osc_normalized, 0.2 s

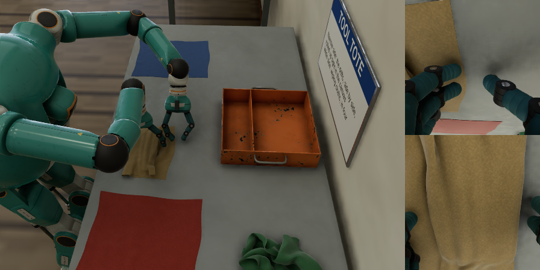R 391 7 24, 3 0 -100, -100 0 -3, 122, tips 0 -70 146, 12 69 147, -12 69 146. L 507 48 22, 0 -51 -86, 100 0 0, 23, tips 0 20 145, 12 -20 146, -12 -19 147. Base. Camera 633 -927 1022, -3 70 -71, 100 4 0

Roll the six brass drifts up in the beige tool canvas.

[0.000, -0.001, -0.016, 0.000, 0.000, 0.000, -0.93, 0.000, 0.000, 0.000, 0.000, 0.000, 0.000, 0.000, 0.000, 0.000, 0.010, 0.000, 0.000, 0.000, 0.000, 0.000, 0.65, 0.000, 0.000, 0.000, 0.000, 0.000, 0.000, 0.000, 0.000, 0.000, 0.000, 0.000, 0.000]
